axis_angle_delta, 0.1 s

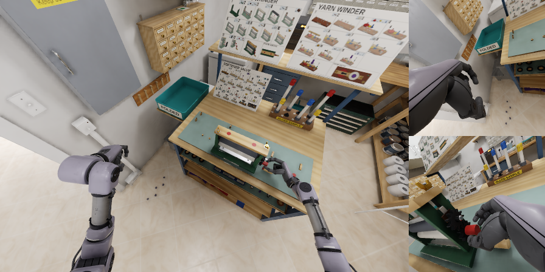R 557 -373 96, 46 79 -41, 86 -51 0, 34, tips 15 22 124, 23 71 125, 5 72 126, -11 40 65, -27 38 59. L 488 357 290, 4 3 -100, -99 -14 -4, 17, tips 16 -24 108, 23 -69 110, 5 -44 74, -11 -40 66, -27 -38 60. Base. Head 0 55. Camera 232 0 852, 57 0 -82, 0 -100 0

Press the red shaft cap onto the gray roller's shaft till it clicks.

right position: -1.1 -2.0 1.0; gripper: 3.5; thumb: 0.0 0.0 0.0; index: 0.0 0.0 0.0; middle: 0.0 0.0 0.0; ring: 0.0 0.0 0.0; little: 0.0 0.0 0.1
left position: 0.0 0.0 0.0; gripper: 1.8; thumb: 0.0 0.0 0.0; index: 0.0 -0.1 0.0; middle: 0.0 0.0 0.0; ring: 0.0 0.0 -0.1; little: 0.0 0.0 0.0
base: 0.0 0.0 0.0
